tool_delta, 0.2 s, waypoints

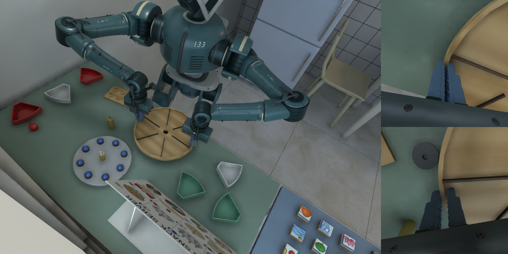R -108 818 641, 1 100 -1, 90 -1 -43, 10. L 129 818 529, -1 100 1, -91 -1 42, 3. Base. Camera 870, 11 79 60, 99 -14 0

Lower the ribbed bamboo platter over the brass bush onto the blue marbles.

R500500500500500500490 L500500500500500500497 B500500500
